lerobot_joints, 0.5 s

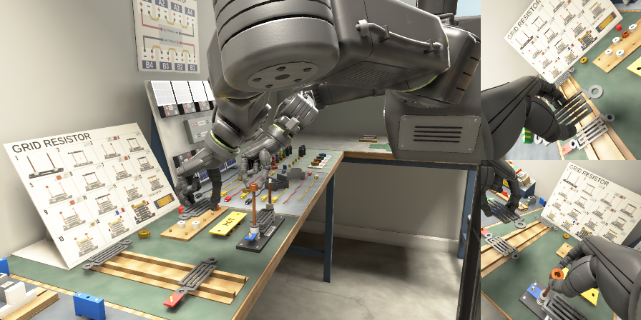R joints 77 29 -97 130 33 -73 106, 402 44 149, -5 34 -94, 99 16 1, 8, tips 13 24 104, 13 51 106, 5 38 53, -9 35 47, -18 35 43. L joints 108 66 -124 136 43 -64 83, 443 222 158, 0 1 -100, -100 1 0, 34, tips 13 -15 105, 20 -62 105, 5 -62 105, -9 -36 47, -17 -32 45. Torso joints 739. Base. Camera 133 766 378, 38 -90 -22, -92 -38 -2
{"right_j1.pos": 77.4, "right_j2.pos": 29.1, "right_j3.pos": -96.6, "right_j4.pos": 129.5, "right_j5.pos": 33.2, "right_j6.pos": -73.2, "right_j7.pos": 105.9, "right_grip.pos": 10, "right_thumb_x.pos": 12.8, "right_thumb_y.pos": 24.5, "right_thumb_z.pos": 104.3, "right_index_x.pos": 12.9, "right_index_y.pos": 51.3, "right_index_z.pos": 105.6, "right_middle_x.pos": 5.3, "right_middle_y.pos": 38.2, "right_middle_z.pos": 52.8, "right_ring_x.pos": -8.7, "right_ring_y.pos": 35.3, "right_ring_z.pos": 46.7, "right_little_x.pos": -18.3, "right_little_y.pos": 35.2, "right_little_z.pos": 42.7, "left_j1.pos": 107.8, "left_j2.pos": 65.5, "left_j3.pos": -124.1, "left_j4.pos": 135.5, "left_j5.pos": 43.0, "left_j6.pos": -63.6, "left_j7.pos": 83.5, "left_grip.pos": 43, "left_thumb_x.pos": 12.8, "left_thumb_y.pos": -14.7, "left_thumb_z.pos": 104.5, "left_index_x.pos": 20.0, "left_index_y.pos": -61.6, "left_index_z.pos": 105.1, "left_middle_x.pos": 5.1, "left_middle_y.pos": -61.7, "left_middle_z.pos": 105.1, "left_ring_x.pos": -8.6, "left_ring_y.pos": -35.7, "left_ring_z.pos": 47.5, "left_little_x.pos": -17.4, "left_little_y.pos": -32.2, "left_little_z.pos": 45.4, "t1.pos": 739.5, "forward.pos": 0.0, "left.pos": 0.0, "turn_left.pos": 0.0}

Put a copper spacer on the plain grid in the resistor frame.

{"right_j1.pos": 70.8, "right_j2.pos": 28.6, "right_j3.pos": -101.5, "right_j4.pos": 124.6, "right_j5.pos": 23.5, "right_j6.pos": -68.7, "right_j7.pos": 107.0, "right_grip.pos": 0, "right_thumb_x.pos": 13.6, "right_thumb_y.pos": 39.2, "right_thumb_z.pos": 99.8, "right_index_x.pos": 14.8, "right_index_y.pos": 37.5, "right_index_z.pos": 100.8, "right_middle_x.pos": 5.3, "right_middle_y.pos": 38.2, "right_middle_z.pos": 52.7, "right_ring_x.pos": -8.9, "right_ring_y.pos": 35.5, "right_ring_z.pos": 46.5, "right_little_x.pos": -18.0, "right_little_y.pos": 35.2, "right_little_z.pos": 42.6, "left_j1.pos": 107.9, "left_j2.pos": 65.6, "left_j3.pos": -124.1, "left_j4.pos": 135.5, "left_j5.pos": 43.2, "left_j6.pos": -63.7, "left_j7.pos": 83.4, "left_grip.pos": 24, "left_thumb_x.pos": 14.8, "left_thumb_y.pos": -39.5, "left_thumb_z.pos": 97.6, "left_index_x.pos": 18.7, "left_index_y.pos": -48.4, "left_index_z.pos": 102.1, "left_middle_x.pos": 4.4, "left_middle_y.pos": -49.4, "left_middle_z.pos": 101.1, "left_ring_x.pos": -9.0, "left_ring_y.pos": -35.1, "left_ring_z.pos": 46.8, "left_little_x.pos": -17.1, "left_little_y.pos": -32.7, "left_little_z.pos": 45.2, "t1.pos": 738.8, "forward.pos": -0.1, "left.pos": 0.2, "turn_left.pos": 0.0}
